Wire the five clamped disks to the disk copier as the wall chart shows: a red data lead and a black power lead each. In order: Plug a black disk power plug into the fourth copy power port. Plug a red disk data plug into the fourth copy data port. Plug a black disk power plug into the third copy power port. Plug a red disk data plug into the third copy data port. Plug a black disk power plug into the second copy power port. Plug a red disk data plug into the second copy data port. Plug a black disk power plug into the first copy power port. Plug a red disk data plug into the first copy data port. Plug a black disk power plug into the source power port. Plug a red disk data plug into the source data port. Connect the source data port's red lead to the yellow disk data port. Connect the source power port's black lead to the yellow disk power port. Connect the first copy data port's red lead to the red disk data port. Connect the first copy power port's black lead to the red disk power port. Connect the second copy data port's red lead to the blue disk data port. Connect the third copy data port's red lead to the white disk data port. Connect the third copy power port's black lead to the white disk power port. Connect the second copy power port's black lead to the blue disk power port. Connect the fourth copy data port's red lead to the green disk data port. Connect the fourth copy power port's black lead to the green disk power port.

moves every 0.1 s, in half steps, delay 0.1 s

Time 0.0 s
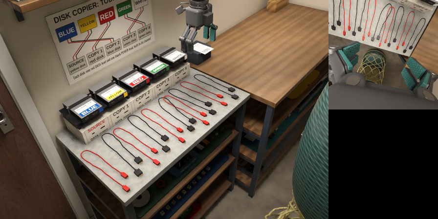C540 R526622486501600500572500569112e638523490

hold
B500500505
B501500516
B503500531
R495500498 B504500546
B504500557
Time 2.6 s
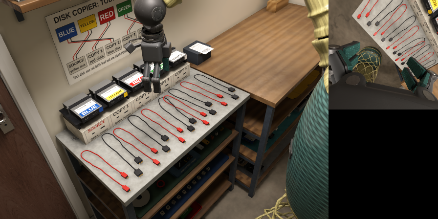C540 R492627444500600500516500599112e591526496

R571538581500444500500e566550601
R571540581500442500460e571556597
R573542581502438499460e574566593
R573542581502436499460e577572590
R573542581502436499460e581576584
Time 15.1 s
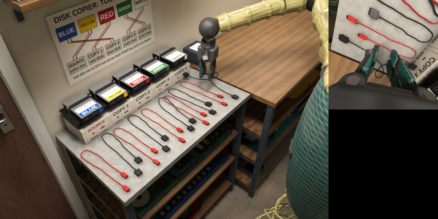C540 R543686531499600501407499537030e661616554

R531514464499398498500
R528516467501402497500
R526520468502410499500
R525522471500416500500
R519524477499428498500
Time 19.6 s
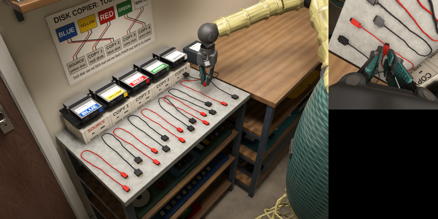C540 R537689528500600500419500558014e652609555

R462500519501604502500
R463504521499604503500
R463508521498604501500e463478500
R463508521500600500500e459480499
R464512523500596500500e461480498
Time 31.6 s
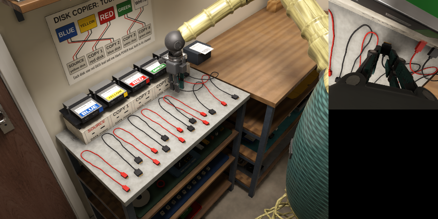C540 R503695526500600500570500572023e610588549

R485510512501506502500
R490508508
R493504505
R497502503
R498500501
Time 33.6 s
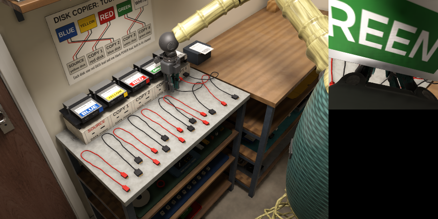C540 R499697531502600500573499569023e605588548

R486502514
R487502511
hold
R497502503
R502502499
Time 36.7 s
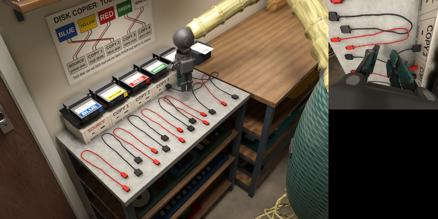C540 R515685511500600501448499585030e622590551

R529504458500398500500e515514505
R529508458500398500500e513516506
R531510458500398500500e512512504
R529512458502402499500e508510503
R529514458501404497500e504514505
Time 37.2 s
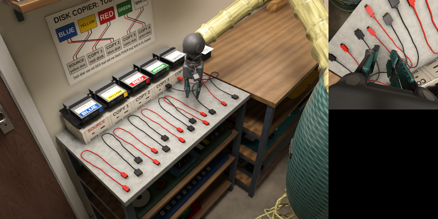C540 R523688500499600501400499504030e625593553

R526520462499410498500e502516506
R523524465500420500500
R519524471500432500500
R513524480500446500500
R509522486499468498500
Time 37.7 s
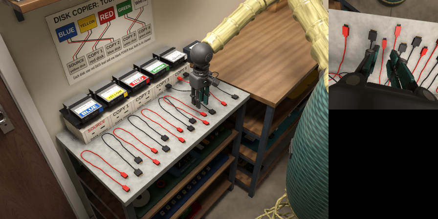C540 R529694492500600500422500437030e624596553

R505518491500488500500
R501512497500496500500
R502506499
hold
R499502498
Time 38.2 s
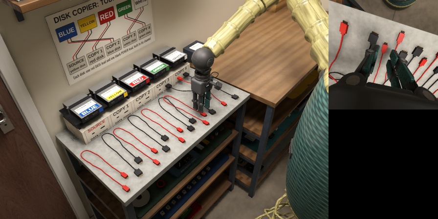C540 R530697491500600500426500433030e623596553

Re501508502
hold
hold
hold
hold
R495510504500496500495
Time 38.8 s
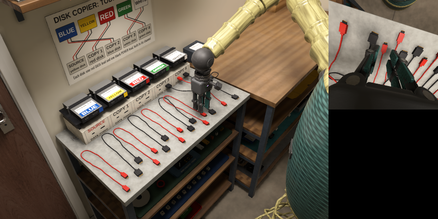C540 R530697491500600500426500433030e623597554

R493522509500492500500
R494528507500494500500
R498524501
R501518497
R501512497
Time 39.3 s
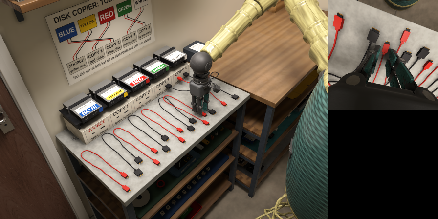C540 R528703492500600500429500430025e620599554

R500506500
R500502500
hold
R499500498500500500475
hold
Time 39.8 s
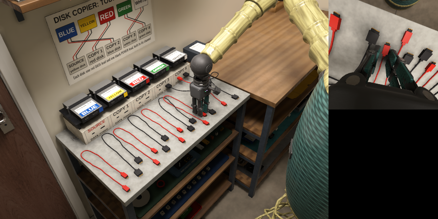C540 R529705492500600500429500430025e620599554

hold
hold
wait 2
R500496500
R500492500
R500482500
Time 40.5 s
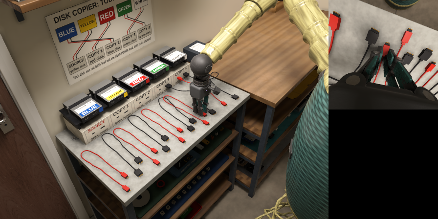C540 R528704492500600500429500430014e620599554

R496472501500504500500
R491464504500522500500e508492499
R486458508500544500500e506490498
R481460512499564498500e501486497
R474466517499580498500e494484496
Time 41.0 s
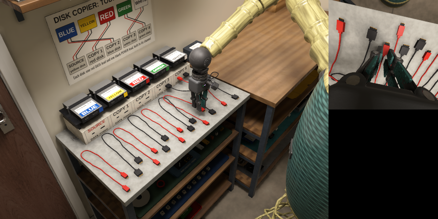C540 R526695494500600500414500449014e622596553

R470474521500590500500e489482494
R467478524500594500500e484480493
R465484525500596500500e480482493
R463488526500600500500e477482492
R464494527500602500500e477484492
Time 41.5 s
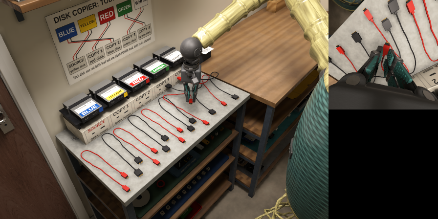C540 R517689500500600500406500535014e618591551

R462498528500604500500e476486493
R462502528500604500500e474488493
R464504527500604500500e473486491
R464506527500602500500e473486491
R464508527501600502500e470488490
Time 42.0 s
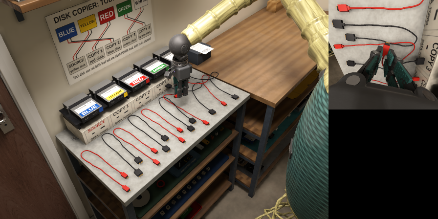C540 R507689508500600500479500598014e610587549

R465512527501594502500e470488490
R468514528498590501500e470490490
R468514528498584501500e470494490
R470514527500572500500e473494491
R473516524501546502500e476500494
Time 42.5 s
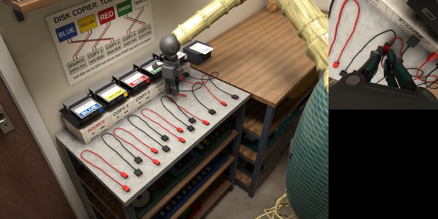C540 R497693516500600500561500580014e601585546

R480514519501518502500e481506497
R486512514e487506499
R489508511500502500500e489508500
R491504506
R496504501
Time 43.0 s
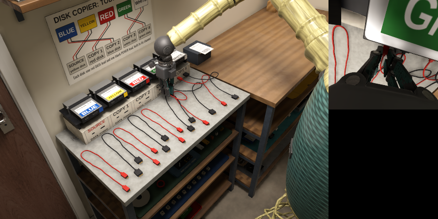C540 R492697521500600500572500570014e597586546

R498500501
hold
hold
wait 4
R496500501500502500500
R495498504
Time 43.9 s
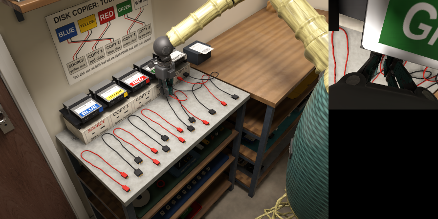C540 R492697521500600500572500569014e597586546

R494498507
R492498507
R491500506
R492500507
R489500511
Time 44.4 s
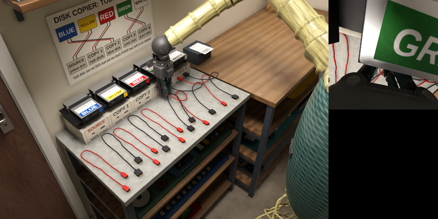C540 R490697523500600499572500569014e596587545

R486500514
R488502513503502501500
R492502507
R497502503
R500502500
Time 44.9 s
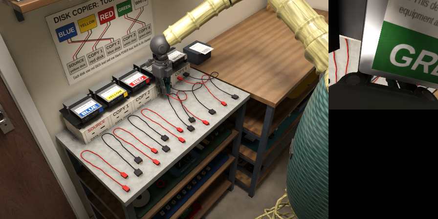C540 R489697524501600500573500569014e595586545

R502500499
hold
hold
R500500500500500500510
hold
hold
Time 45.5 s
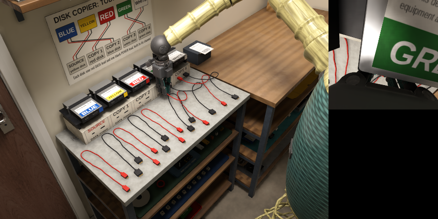C540 R489697524500600500573500569022e595586545

R501500497
hold
R499498498
hold
hold
hold
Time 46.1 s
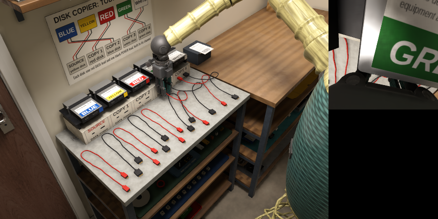C540 R489697524500600500573500569024e595586545

R502496499
R501492497
R504480494
R507470491500500500515e516494502
R515464483500494500500
R522464474500484500500
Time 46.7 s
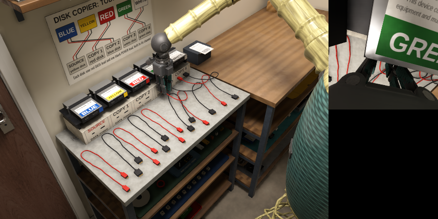C540 R491692522500600500572500569030e599584545

R525468464500460500500
R529476460502434499500e526500507
R531484460502418499500e525508509
R532490457499410498500e523512510
R530494456499406498500e519514510
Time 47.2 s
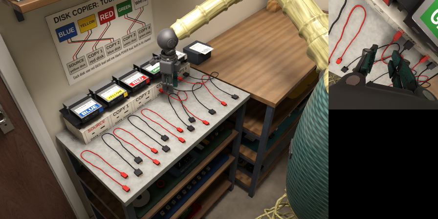C540 R499685512499600500525500597039e606584547

R529498454500402500500e516512509
R532500455502402499500e514512507
R532502455502400499500e511512506
R529506454500400500500e509512505
R527508455500400500500e506512504
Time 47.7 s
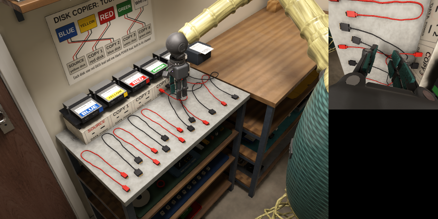C540 R507685500500600501436499577039e610588549

R527512455500402500500e501512504
R525516455500406500500e497512503
R524520458500410500500e494512502
R521524461500418500500e493514503
R518526469500432500500e490514502
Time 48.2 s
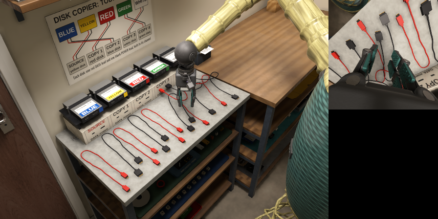C540 R514690488500600500400500496039e609591550

R513526478500448500500e490512502
R507524486500468500500
R505518491500484500500
R502514495
R499508498
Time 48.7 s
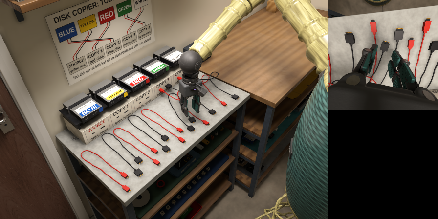C540 R517696484500600500408500461039e606593550

hold
R500500500
hold
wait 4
R499512503500500500496
R496524506
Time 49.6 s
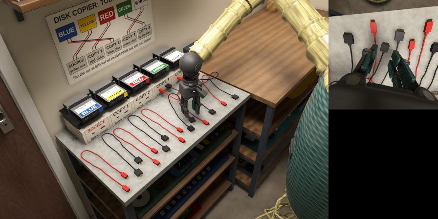C540 R517697484500600500408500462039e606593550

R498528505
R500526500
R501520497
R500514500e496512501
R500506500
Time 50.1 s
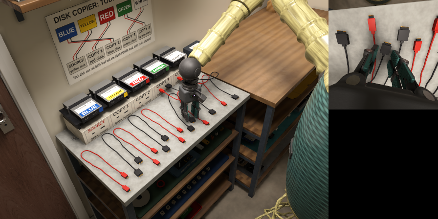C540 R517704485500600500408500462035e604596550

R500502500
R500504500500500500465
hold
hold
R499502498
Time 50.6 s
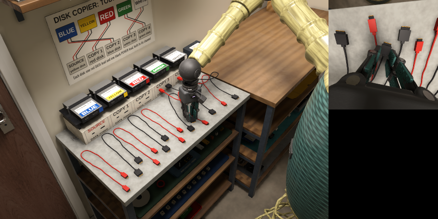C540 R517705485500600500408500462023e604596550

hold
hold
R500500500
R500494500
R497482499
R496470500500504500500
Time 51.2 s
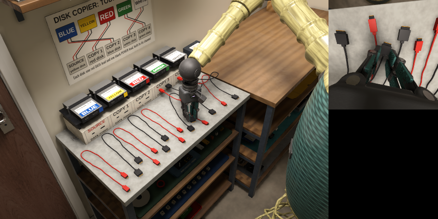C540 R516703485500600500408500462023e604595550

R490460502500526500500
R483456505500550500500e502482495
R473458508499568498500e495482493
R467464513499580498500e488480492
R463472515500588500500e480480488
